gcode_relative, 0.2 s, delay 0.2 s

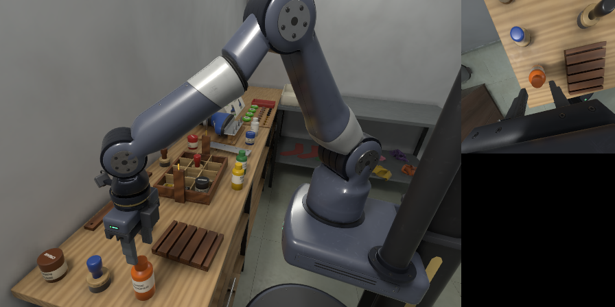R 439 334 141, 0 -1 -100, 11 -99 1, 46. Base. Camera 146 635 564, 29 -84 -45, -93 -35 5

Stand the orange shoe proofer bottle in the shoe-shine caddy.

G91 G1 X2.3 Y-0.1 Z-16.3
